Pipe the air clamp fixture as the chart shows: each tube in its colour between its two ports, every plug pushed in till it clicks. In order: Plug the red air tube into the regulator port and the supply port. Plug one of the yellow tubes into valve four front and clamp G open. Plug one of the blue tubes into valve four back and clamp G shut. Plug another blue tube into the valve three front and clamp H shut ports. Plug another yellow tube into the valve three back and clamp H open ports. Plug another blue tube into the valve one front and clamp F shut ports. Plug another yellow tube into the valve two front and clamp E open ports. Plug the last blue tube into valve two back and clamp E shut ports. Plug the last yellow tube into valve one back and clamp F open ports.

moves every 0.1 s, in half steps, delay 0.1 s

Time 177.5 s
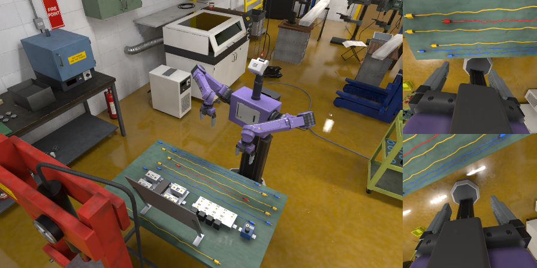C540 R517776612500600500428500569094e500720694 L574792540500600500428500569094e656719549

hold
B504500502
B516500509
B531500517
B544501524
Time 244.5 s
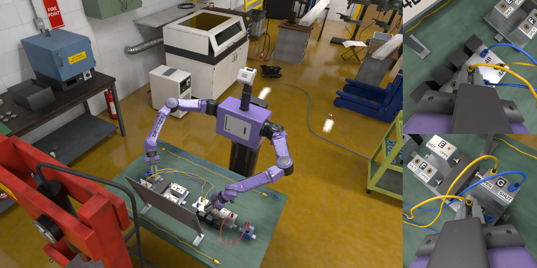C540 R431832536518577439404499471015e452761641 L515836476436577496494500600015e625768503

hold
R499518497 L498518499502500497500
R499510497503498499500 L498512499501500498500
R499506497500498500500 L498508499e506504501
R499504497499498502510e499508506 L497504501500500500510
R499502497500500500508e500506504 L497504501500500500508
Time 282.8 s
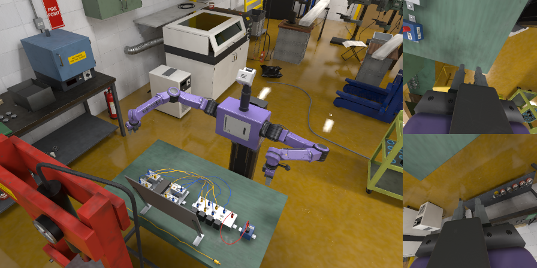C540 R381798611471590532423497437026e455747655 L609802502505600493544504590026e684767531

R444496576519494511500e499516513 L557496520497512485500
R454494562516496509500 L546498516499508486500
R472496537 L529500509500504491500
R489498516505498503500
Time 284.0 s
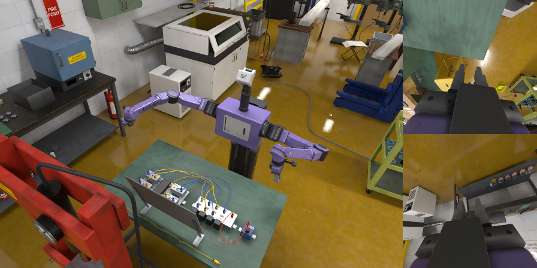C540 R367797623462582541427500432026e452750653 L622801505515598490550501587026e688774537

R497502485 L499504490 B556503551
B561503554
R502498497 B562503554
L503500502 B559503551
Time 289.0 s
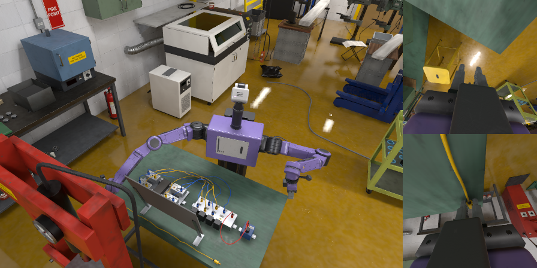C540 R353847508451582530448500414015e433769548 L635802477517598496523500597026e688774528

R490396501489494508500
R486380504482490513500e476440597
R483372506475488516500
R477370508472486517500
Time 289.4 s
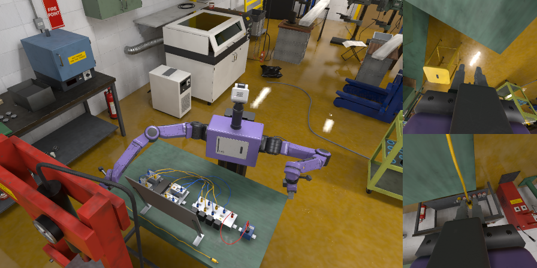C540 R351828509446581521452491413015e430759558 L635802477517598496523500597026e688774528

R472370509471486518500
R472368509473486519500
R472368509472488521500
R473366512474488522500
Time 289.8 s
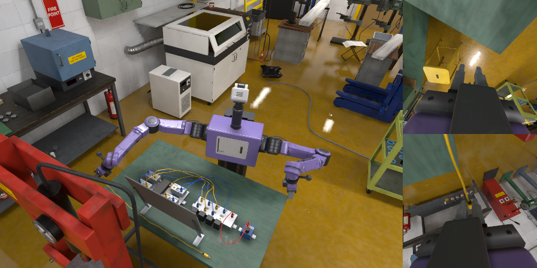C540 R346804510436577501463470412015e427757578 L634802477517598496523500597026e688774528

R472366514474486522500
R473364512474486522500
R475364511474486522500
R480364512474488522500
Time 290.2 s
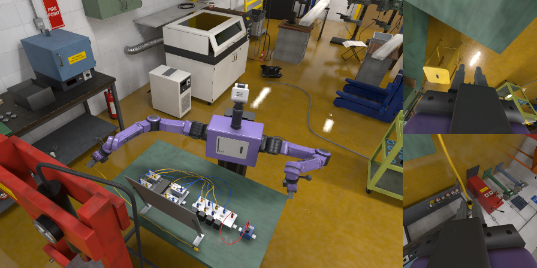C540 R342780512427566483475451416015e427762589 L635802477517598496523500597026e688774528

R484362512474488522500
R488362514476488523500
R491360511475488525500
R495362513476490526500
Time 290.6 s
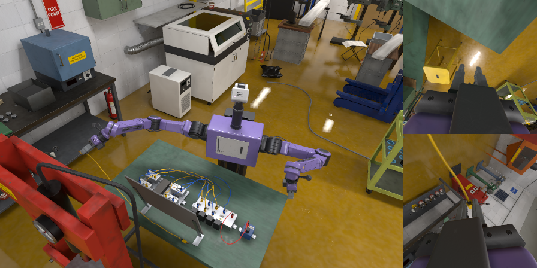C540 R339755514421552467490436424015e428764592 L635802477517598496523500597026e688774528

R499364511478490527500
R503366511481492526500
R506370510483492527500
R509374509484492525500
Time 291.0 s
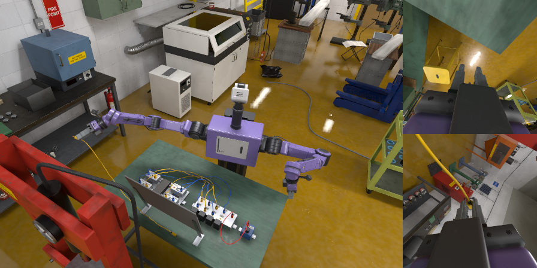C540 R339730516417533456505426433015e428762593 L634802477517598496523500597026e688774528

R511380509484492525500
R513386510482494524500
R516390509483494523500e500482491
R518394508484494521500e501484487
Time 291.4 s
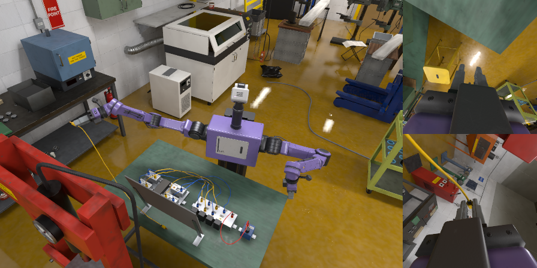C540 R341708518415515450520421442015e428757592 L635802477517598496523500597026e688774528

R519400506486494522500
R519404506486496522500
R519408506487496520500
R518412508488496518500
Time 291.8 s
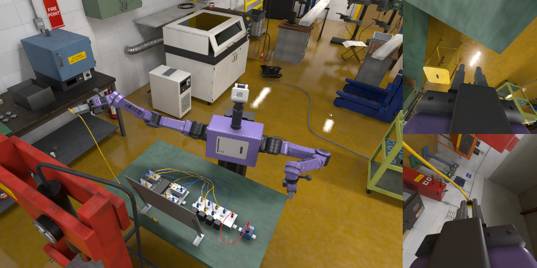C540 R344690519416499446532419451015e429754590 L634802477517598496523500597026e688774528

R518416508488496518500
R518422508489498516500
R518428505489498516500
R516430504489498515500
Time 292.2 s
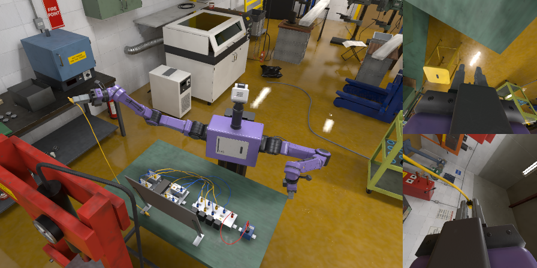C540 R348675521418487445542420457015e429749588 L635802477517598496523500597026e688774528

R515434506489498515500
R515438506490498513500
R513446505494498510500
R511450504
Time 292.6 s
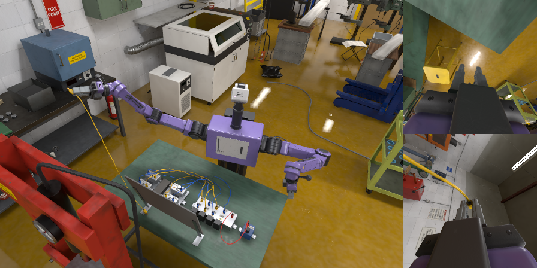C540 R350663521420476445549421463015e430744586 L635802477517598496523500597026e688774528

R510456506
R511458504
R510464503
R508470502
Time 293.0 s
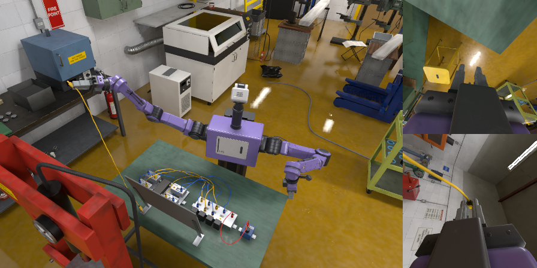C540 R352655522421475444551422463015e432738584 L635802477517598496523500597026e688774528

R505480503
R502490501497500501500
R499498502
hold
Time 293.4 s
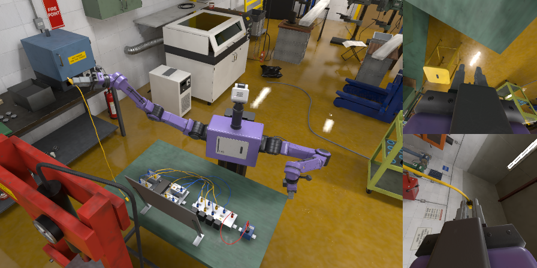C540 R353651522421474444551422464015e434735582 L635802477517598496523500597026e688774528

hold
hold
B497500500
B489500500
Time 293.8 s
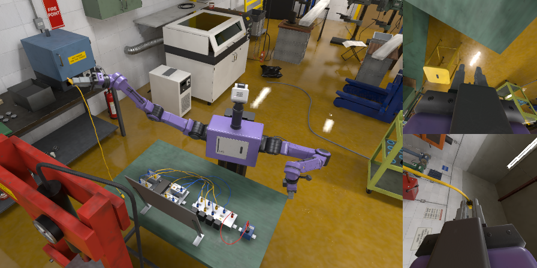C540 R353651522421474444551422464015e434735582 L635802477517598496523500597026e688774528

B476500500
R503496511500500500500 B462500500
B450500501
R506494517 B442500501
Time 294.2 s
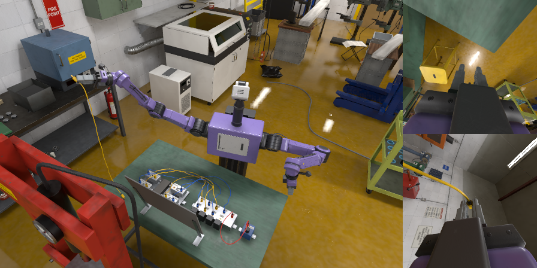C540 R355652533421474445551422464015e436735591 L637802487517598496523500597026e690774536

B438500501
B438500500
B440500500
B445500500
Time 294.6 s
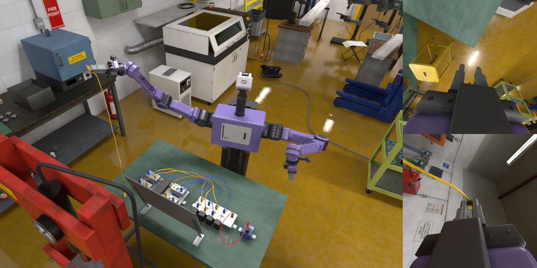C540 R364651559421474445551422464015e444735616 L645802513517598496523500597026e698774561

B454500500
B465500500
B479500500
hold
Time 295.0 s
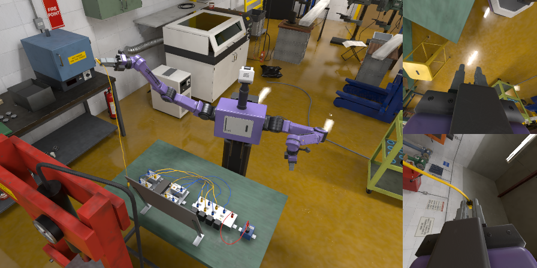C540 R369651578421474445551422464015e449735635 L650801531517598495523501597026e703774580

hold
hold
hold
hold
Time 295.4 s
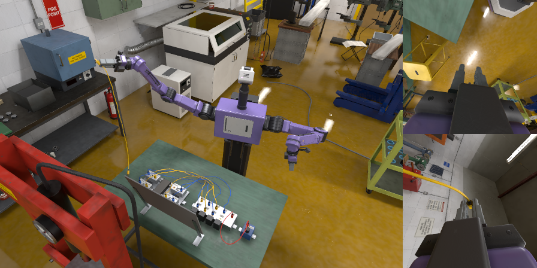C540 R368652575421474444551422464015e450735637 L650802530517598496523500597026e704774582

hold
hold
hold
hold
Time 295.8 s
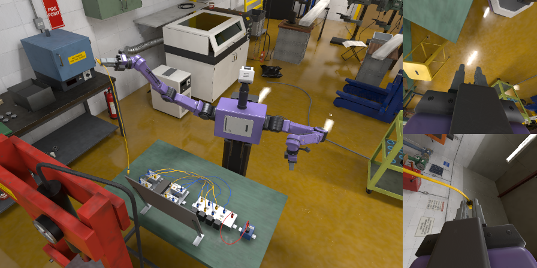C540 R369651577421474444551422464015e450735637 L650802531517598496523500597026e704774582

hold
hold
hold
hold
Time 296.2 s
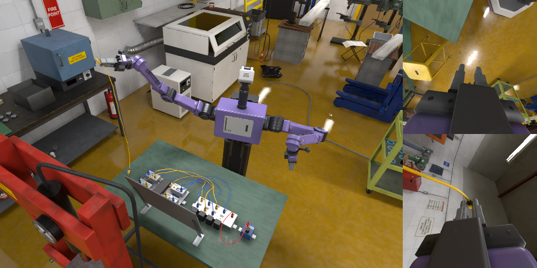C540 R369651577421474445551422464015e450735637 L650802531517598496523500597026e704774582

hold
hold
hold
hold
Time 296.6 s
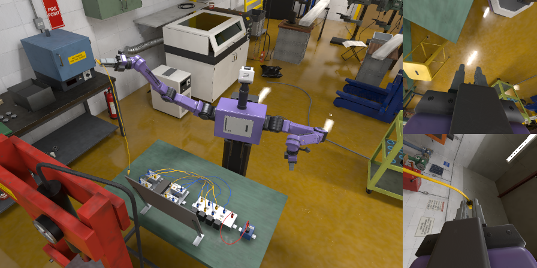C540 R369651577421474445551422464015e450735637 L650802531517598496523500597026e704774582

hold
hold
hold
hold
hold
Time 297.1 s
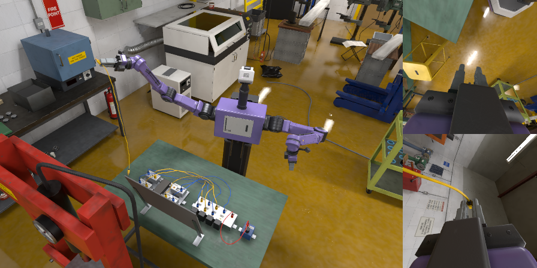C540 R369651577421474444551422464015e450735637 L650802531517598496523500597026e704774582

hold
hold
hold
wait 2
R527504517505492496500
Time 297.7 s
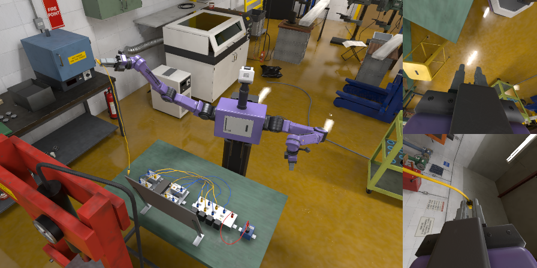C540 R369651577421474445551422464015e450735637 L650802531517598496523500597026e704774582

R556508538508484490500e490530522
R586510559511476488500e486538524
R599512569512472486500e489534519
R606512573511468488500e493526521
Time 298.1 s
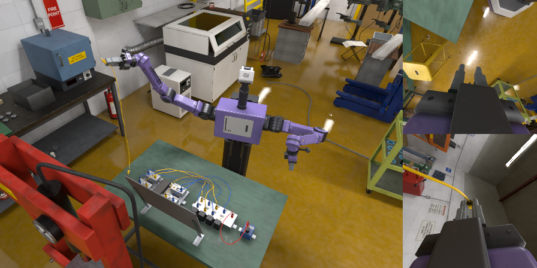C540 R377653582425479438551421465015e448739640 L650802531517598496523500597026e704774582

R610514573510466487500e496518520
R610512573508464490500e497512517
R612512574508464490500e501506514
R610516573514466492500e505492512
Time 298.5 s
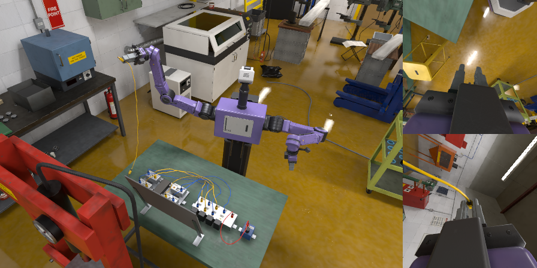C540 R397655596438488423551419471015e447744644 L650802531517598496523500597026e704774582

R613522568523470492500e510480508
R615534553531470494500e510474506
R618548538535470494500e509480505
R616564514535468494500
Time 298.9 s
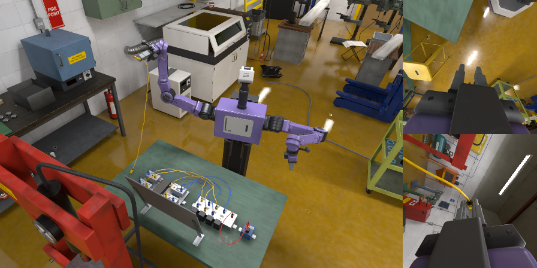C540 R417659608454500411553420472015e448742646 L650802531517598496523500597026e704774582

R610578495534468496500
R601590474532464495500
R598594460530462496500e490542510
R595596452526458494500e489548508
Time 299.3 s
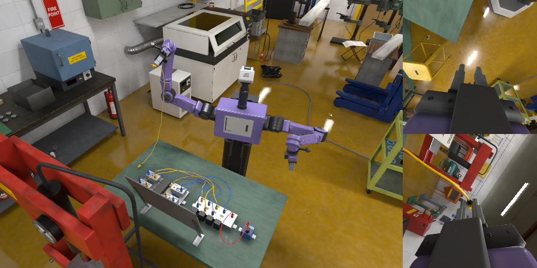C540 R437672609471519406558425468015e447745649 L650802531517598496523500597026e704774582

R596596451525458496500
R593594453526462503500
R589594456527468513500
R585594458530472521500
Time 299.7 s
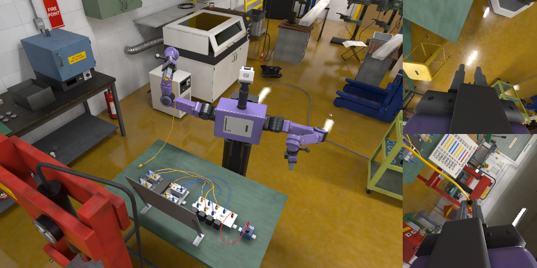C540 R454689601494533406565429471015e446754651 L650802531517598496523500597026e704774582

R585592458529474525500
R582592459531474526500
R582592459529474525500
R582590459529472525500
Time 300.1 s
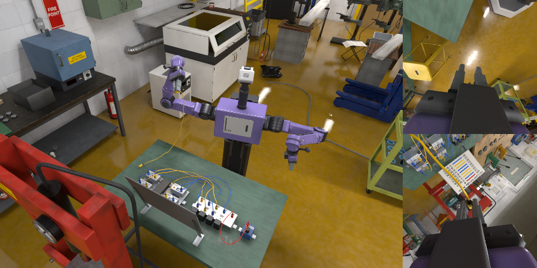C540 R470706593503549413579445471015e445759652 L650802531517598496523500597026e704774582

R582590459528470525500
R584590460527468522500
R583590462526468519500
R584592460526468519500
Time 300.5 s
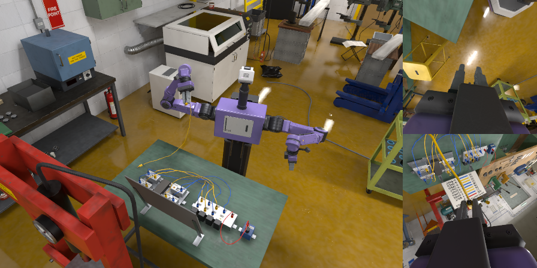C540 R485723586508564424591463479015e445760651 L650802531517598496523500597026e704774582

R587592459523468520500
R588594457522466519500
R588592457521466516500
R588594457520464513500
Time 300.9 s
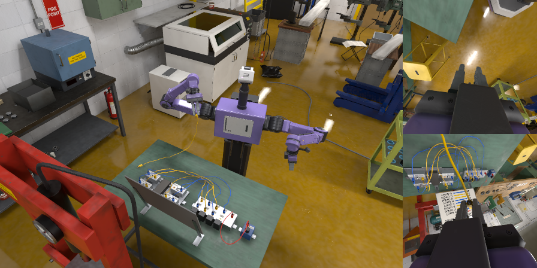C540 R500739579513576437597478493015e445756648 L650802531517598496523500597026e704774582

R590592458520464513500
R590592458518464512500
R590592458518464512500
R590592458517462510500e510462405
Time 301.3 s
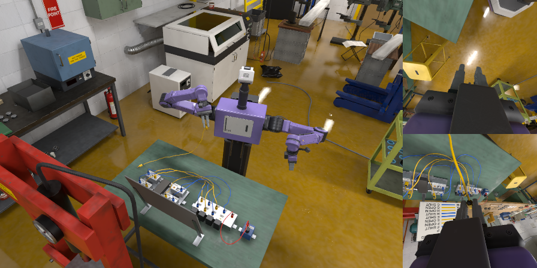C540 R516756571517585451598487512015e445749639 L650802531517598496523500597026e704774582

R589592460517462507500
R588590457515460506500
R588590457511460504500
R591588457504460500500
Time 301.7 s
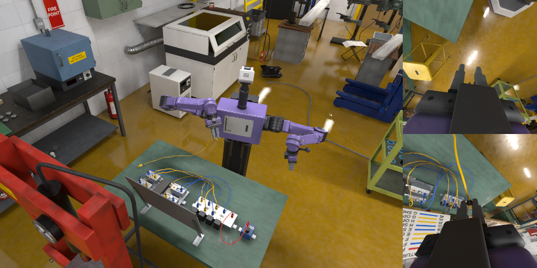C540 R532773563522591465594491534015e448742620 L650802531517598496523500597026e704774582

R591588457497460496500
R592586455492460493500e534536398
R592588455490460492500e538550400
R590588454489460491500
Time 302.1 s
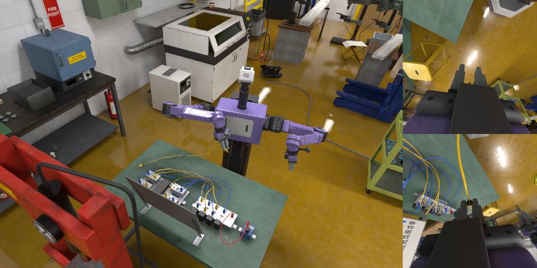C540 R549789555529592473582491556015e454743600 L650802531517598496523500597026e704774582

R590588454489460491500
R590588454487462490500
R589590456487462490500e551576430
R586594456484462491500e553586438
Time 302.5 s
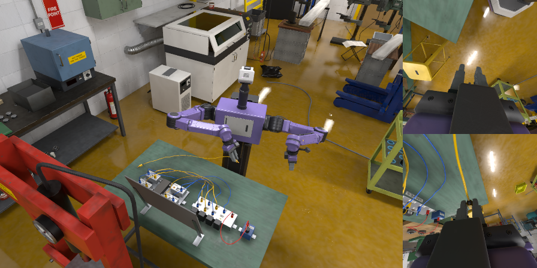C540 R565805547539589476565491575015e463753583 L650802531517598496523500597026e704774582

R582596459483462490500e552590451
R580598460483464490500e553588458
R573600463483466490500e552588469
R560602470488478493500e549580477
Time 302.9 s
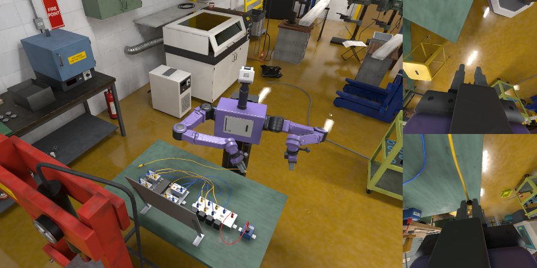C540 R581823539549584479545496589015e473769573 L650802531517598496523500597026e704774582

R545598477e542570487
R526588487e531556494
R510572494498500499521e518544501
R503546499
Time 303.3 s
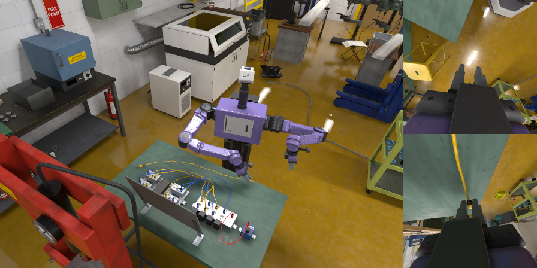C540 R590840534554582480536500593015e481781570 L650802531517598496523500597026e704774582

R500522500
hold
hold
hold
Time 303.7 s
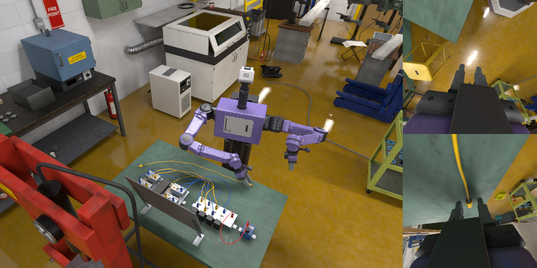C540 R590846534554582480536500593036e482785570 L650802531517598496523500597026e704774582

hold
hold
R500498500
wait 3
R500468500502500501500 L489504499499500497500
R497434501505504503500e495460493 L477508496498502495500
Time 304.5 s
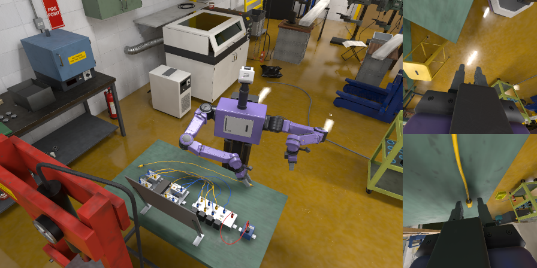C540 R590846534554582479536500593036e482785570 L650802531517598496523500597026e704774582

R488408505515512506500e497438489 L468510496498504492500
R476404507525520512500e497422489 L463510496496504491500
R456406512531526515500e488418498 L463510497496502491500
R437414518531528518500 L463512497496502491500
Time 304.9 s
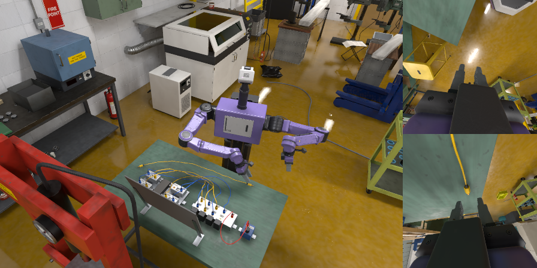C540 R588832535550585483542494591036e481775569 L645803530522597494524500597026e703770576

R421426522531530518500 L463512497496504491500
R408438525530530519500 L461512496496504491500
R401448525530532519500e457440536 L462510495496504491500
R396456527530532521497e457448540 L463512496496504491500
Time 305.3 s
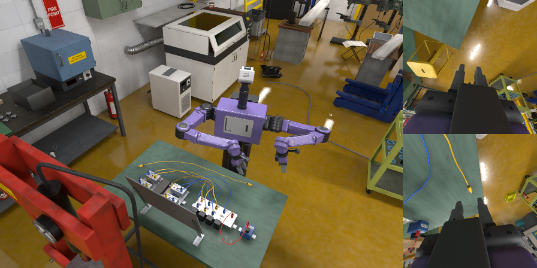C540 R575818538538592491559483579036e475760572 L638806530528596491526501596026e699762568

R393462527530532521500 L463512496496504491500
R393464527529532523500 L463512497496504491500
R391464526526532524500 L462512495496502491500
R390464528523532524500 L461514496496502491500
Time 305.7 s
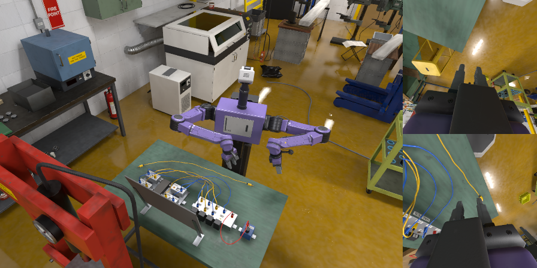C540 R556810543525597501576479562033e467751580 L632808529534593488528502596026e693755559

R383462529521536521500e457466565 L459514495496504491500
R378462530518540517497 L458514497496504491500
R372464532516542513500 L456516496497504489500
R370470533516542513500 L455516495495504488500
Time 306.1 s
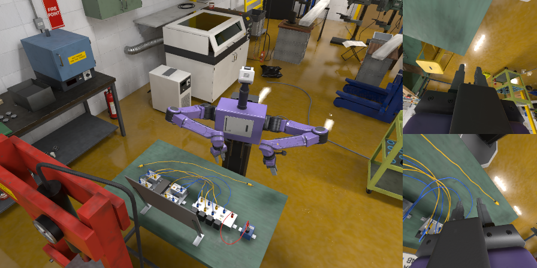C540 R535803548514599509590483541030e459744592 L624811528540591486530502595026e684749550

R368476532516542513500 L456516496495504488500
R369482530515542515500 L456516496494504490500
R371486531513542514500e466516582 L456518496496504491500e430488461
R368492532512542516497e470524579 L456518496497504489500e429494463
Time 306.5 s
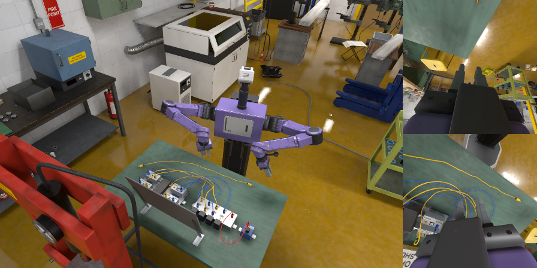C540 R511798553510598514598488514030e450743609 L616814527546587482533502594026e671743541

R368500532512544516497 L455518498495504488500
R368506532511542517500 L457518499495506488500
R374512528502538522500 L460518498494504490500
R382516523493534526500 L464516498496504491500
